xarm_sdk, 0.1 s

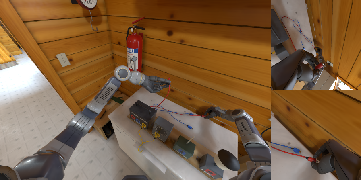R 536 -566 61, 8 25 -96, 94 -33 -1, 2, tips 15 35 124, 16 58 126, 7 45 63, -10 43 56, -22 42 50. L 499 -169 432, -20 -97 15, -40 22 89, 7, tips 14 -43 123, 23 -67 125, 6 -64 125, -10 -43 56, -22 -42 51. Base. Head 0 42. Camera 118 -3 722, 74 0 -67, 0 -100 0
right.set_servo_cartesian([535.6, -566.4, 61.4, -179.7, -15.5, 70.7])
right.set_gripper_position(20)
right.move_thumb(14.6, 34.8, 124.1)
right.move_index(15.7, 58.5, 125.7)
right.move_middle(6.9, 45.5, 62.8)
right.move_ring(-10.0, 43.3, 55.7)
right.move_little(-22.0, 41.7, 50.4)
left.set_servo_cartesian([499.4, -168.7, 431.6, 80.7, -25.8, -7.7])
left.set_gripper_position(61)
left.move_thumb(14.4, -43.3, 122.9)
left.move_index(23.1, -66.9, 125.2)
left.move_middle(5.6, -63.5, 124.8)
left.move_ring(-10.1, -43.4, 55.7)
left.move_little(-21.8, -41.8, 50.9)
base.move(0.0, 0.0, 0.0)
head.move(-0.1, 42.0)

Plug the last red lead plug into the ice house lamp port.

right.set_servo_cartesian([535.8, -566.5, 79.2, -179.7, -15.5, 70.7])
right.set_gripper_position(0)
right.move_thumb(15.2, 44.1, 121.2)
right.move_index(16.8, 49.7, 122.7)
right.move_ring(-10.1, 43.5, 55.6)
right.move_little(-21.7, 41.7, 50.3)
left.set_servo_cartesian([499.7, -169.0, 449.9, 80.7, -25.7, -7.6])
left.set_gripper_position(0)
left.move_thumb(16.8, -58.6, 116.6)
left.move_index(22.0, -57.1, 122.3)
left.move_middle(5.4, -55.7, 121.7)
left.move_ring(-10.2, -43.7, 55.5)
left.move_little(-21.4, -41.8, 50.9)
head.move(0.0, 41.9)
